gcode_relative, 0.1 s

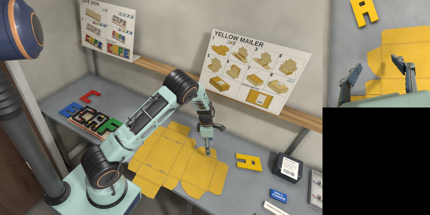R 579 -228 849, 10 -26 -96, -96 -28 -3, 103. Base. Camera -203 -332 1760, 66 36 -66, 52 -85 5

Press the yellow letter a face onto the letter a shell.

G91 G1 X7.7 Y-26.0 Z-0.9 A-1.4 B-0.1 C0.6 S103.1
